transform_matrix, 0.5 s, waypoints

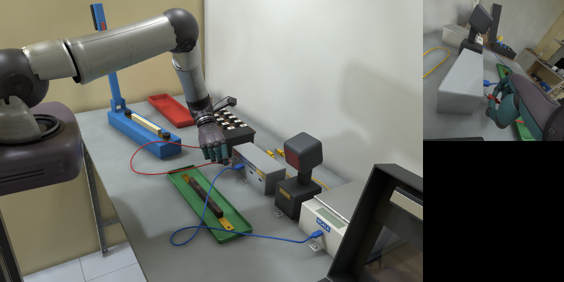R 558 81 31, 14 -32 -94, -29 -92 27, 0, tips 20 35 106, 19 56 108, 7 45 63, -10 44 55, -22 42 51. Base. Camera 127 -727 583, 38 80 -46, 90 -43 0
matrix: 0.946 -0.290 0.143 0.558 -0.233 -0.918 -0.320 0.081 0.225 0.270 -0.936 0.031; gripper: 0.000; thumb: 0.020 0.035 0.106; index: 0.019 0.056 0.108; middle: 0.007 0.045 0.063; ring: -0.010 0.044 0.055; little: -0.022 0.042 0.051
base: 0.000 0.000 0.000

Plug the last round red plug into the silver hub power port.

matrix: 0.943 -0.318 0.095 0.559 -0.279 -0.915 -0.292 0.082 0.180 0.249 -0.952 0.031; thumb: 0.022 0.046 0.100; index: 0.020 0.047 0.103; middle: 0.007 0.045 0.062; little: -0.021 0.042 0.051
